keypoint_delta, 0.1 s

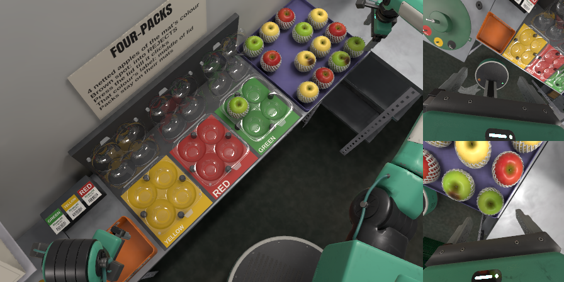R 549 1082 766, -4 100 8, 11 -7 99, 94. L -213 787 0, 0 100 0, 40 0 92, 110. Base. Camera 1193, 0 95 32, 100 0 0

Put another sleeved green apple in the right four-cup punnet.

R498500500485500502517502496 L500500500 B500500500
